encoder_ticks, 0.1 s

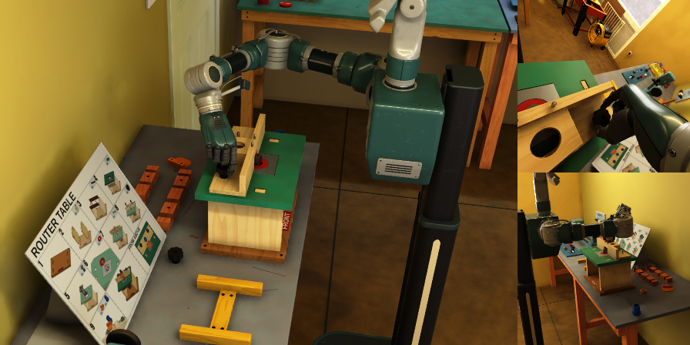R joints 92 21 -85 89 122 -74 -57, 452 99 237, 0 0 -100, -55 84 0, 18, tips 12 25 124, 18 71 125, 7 44 63, -10 42 56, -22 41 52. Torso joints 689. Base. Camera 170 1534 1172, 11 -83 -55, -99 -16 3
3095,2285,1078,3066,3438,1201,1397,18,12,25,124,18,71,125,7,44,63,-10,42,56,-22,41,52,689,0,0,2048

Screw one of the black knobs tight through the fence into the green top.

3128,2337,1040,3154,3379,1334,1606,3,21,66,105,22,28,105,7,44,63,-11,43,56,-22,41,51,687,0,0,2048
